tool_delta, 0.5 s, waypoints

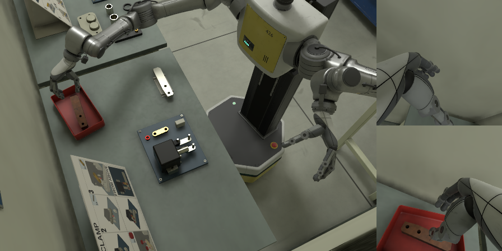R -453 1120 767, 12 95 -28, -92 0 -40, 46, tips 14 20 134, 25 82 136, 7 81 135, -12 82 131. L 338 841 361, -71 45 -55, -66 -15 73, 104, tips 9 10 133, 25 -112 135, 6 -113 135, -11 -113 131. Base. Camera 1282, 2 87 49, 100 -3 0

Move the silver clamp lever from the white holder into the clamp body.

R499500499500500500501t500500500i500500500m500500500r500500500 L500501499500500500500 B444511496
